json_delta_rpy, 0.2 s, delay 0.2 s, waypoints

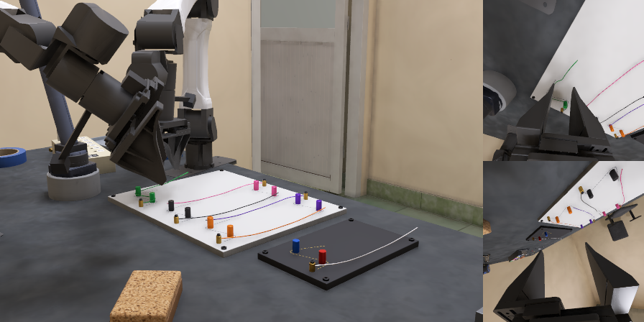R 335 -81 117, 48 63 -61, -70 69 17, 75. L 154 114 55, -5 -9 -99, 98 17 -7, 32. Camera 924 -622 330, -60 76 -25, 78 62 -1

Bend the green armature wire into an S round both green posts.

{"right": {"position": {"x": -0.5, "y": 0.0, "z": -0.6}, "rotation": {"roll": 0.0, "pitch": 0.1, "yaw": 0.1}}, "left": {"position": {"x": -23.6, "y": 46.5, "z": 54.8}, "rotation": {"roll": -15.3, "pitch": -7.2, "yaw": 1.7}, "grip": 0.60}}
